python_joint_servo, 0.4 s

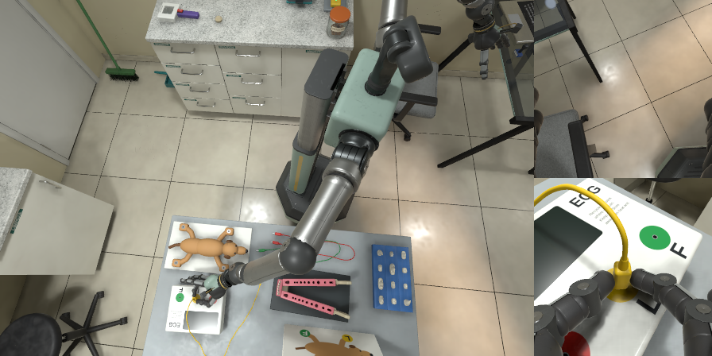R joints 16 106 -129 86 -13 -31 -62, -253 -863 87, -53 -69 -49, -84 52 17, 11, tips 0 -16 144, 23 88 141, 0 13 146, -23 78 145. L joints 46 128 -19 142 -51 12 -140, 419 405 391, 68 0 -73, -12 -99 -11, 126, tips 0 76 145, 23 -74 147, 0 -74 147, -23 -74 147. Torso joints 739. Base. Camera 8 -641 1263, -18 28 -94, 90 43 -4
right.servo_j([0.277, 1.843, -2.252, 1.501, -0.218, -0.546, -1.076])
right.gripper.move(0.011)
right.move_thumb(0.000, -0.016, 0.144)
right.move_index(0.023, 0.088, 0.141)
right.move_middle(0.000, 0.013, 0.146)
right.move_ring(-0.023, 0.078, 0.145)
left.servo_j([0.799, 2.228, -0.330, 2.482, -0.896, 0.210, -2.446])
left.gripper.move(0.126)
left.move_thumb(0.000, 0.076, 0.145)
left.move_index(0.023, -0.074, 0.147)
left.move_middle(0.000, -0.074, 0.147)
left.move_ring(-0.023, -0.074, 0.147)
torso.move(0.739)
base.move(0.000, 0.000, 0.000)

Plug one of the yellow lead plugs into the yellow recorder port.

right.servo_j([0.242, 1.970, -2.151, 1.649, -0.225, -0.571, -1.169])
right.gripper.move(0.025)
right.move_thumb(0.000, -0.023, 0.144)
right.move_index(0.023, 0.097, 0.133)
right.move_middle(0.000, 0.020, 0.146)
right.move_ring(-0.023, 0.092, 0.137)
left.servo_j([0.800, 2.228, -0.333, 2.482, -0.896, 0.209, -2.447])
